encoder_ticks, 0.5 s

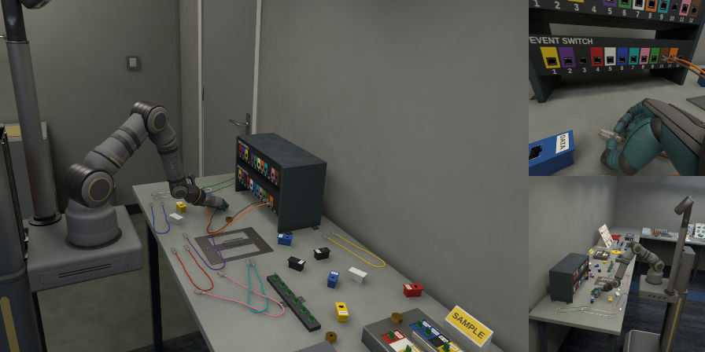R joints -27 48 6 111 41 -39 36, 528 240 -1, 42 54 -73, 79 -61 0, 4, tips 15 27 91, 15 50 92, 5 36 62. Torso joints 586. Base. Camera -5 -1125 706, 44 82 -36, 89 -45 5
1740,2598,2120,3313,2509,1599,2460,4,15,27,91,15,50,92,5,36,62,586,0,0,2048

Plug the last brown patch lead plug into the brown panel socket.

1741,2600,2120,3312,2508,1599,2461,0,16,39,84,18,36,85,5,36,60,586,0,0,2048
